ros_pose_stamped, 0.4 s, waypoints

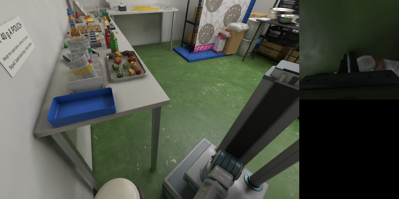R 655 -89 23, -1 -10 -99, 100 -6 0, 6. Base. Camera 526 -34 1236, -50 -56 -66, -75 66 0
pose: {position: {x: 0.6553, y: -0.0892, z: 0.0227}, orientation: {x: 0.728, y: 0.683, z: -0.039, w: 0.034}}
gripper: {position: 0.0057}
base: {forward: 0.0000, left: 0.0000, turn_left: 0.000}

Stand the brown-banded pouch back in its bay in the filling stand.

pose: {position: {x: 0.6408, y: -0.0626, z: 0.0327}, orientation: {x: 0.684, y: 0.729, z: -0.005, w: 0.005}}
gripper: {position: 0.0069}
base: {forward: 0.0001, left: 0.0000, turn_left: 0.000}
